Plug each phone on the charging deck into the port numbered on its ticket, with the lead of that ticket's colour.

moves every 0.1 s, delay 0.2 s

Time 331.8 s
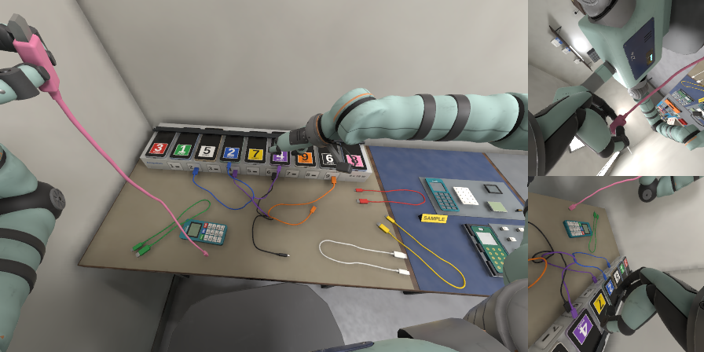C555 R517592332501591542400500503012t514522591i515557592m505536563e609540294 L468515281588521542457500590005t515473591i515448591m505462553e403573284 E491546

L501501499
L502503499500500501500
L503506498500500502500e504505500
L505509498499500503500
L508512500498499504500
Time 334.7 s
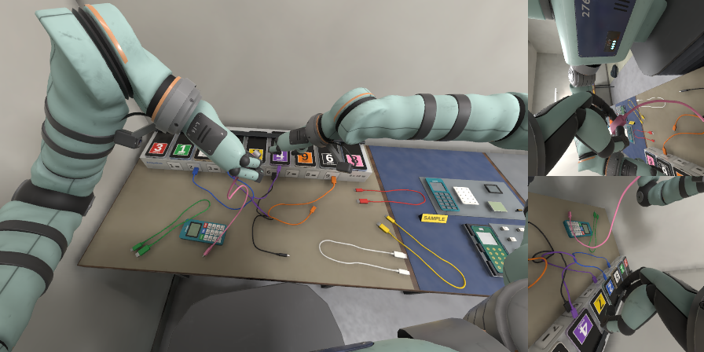C555 R517592332501591542400500503012t514522591i515557592m505536563e608540294 L497559297547579540434500576005t515473591i515448591m505462553e413574288 E491546

hold
hold
hold
hold
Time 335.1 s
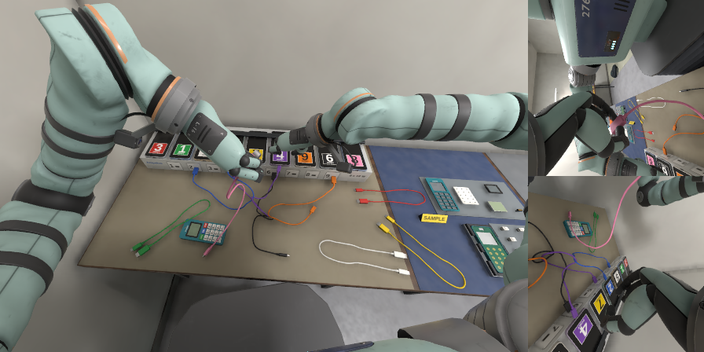C555 R517592332501591542400500503012t514522591i515557592m505536563e608540294 L497559297547579540434500576005t515473591i515448591m505462553e413574288 E491546

B500496494
B499486479
B498475462
Lt500493496i501507497 B498467449
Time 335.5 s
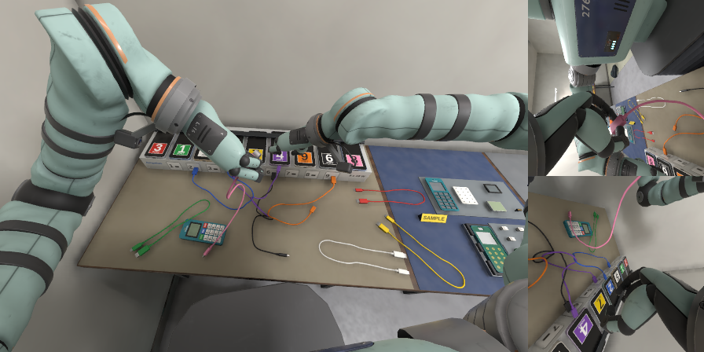C555 R517592332501591542400500503012t514522591i515557592m505536563e609540294 L497559297547579540434500576005t515473591i515448591m505462553e414574288 E491546

B498464445
B498467451
B498477465
B499490483
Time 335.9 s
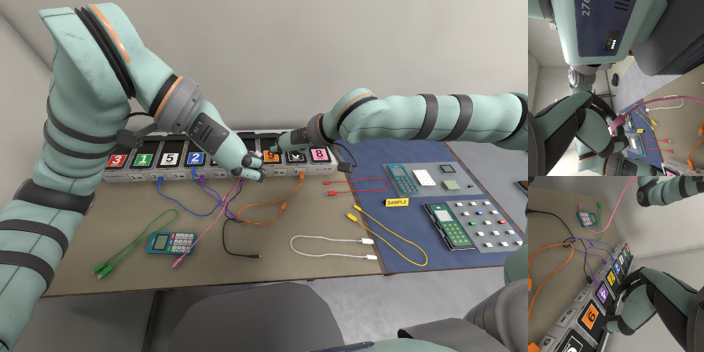C555 R517592332501591542400500503012t514522591i515557592m505536563e609540293 L497559297547579540435500576005t515473590i515448591m505462553e414574288 E491546

hold
hold
hold
hold
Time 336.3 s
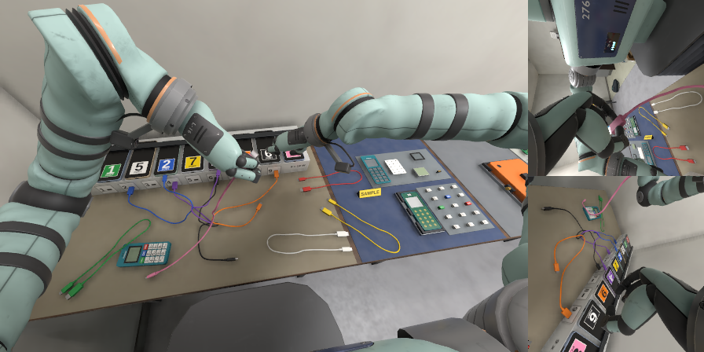C555 R515592332501591543400500503012t514522591i515557592m505536563e606540295 L495559297547579540434500575005t515473590i515448591m505462553e411574288 E491546

hold
hold
hold
hold
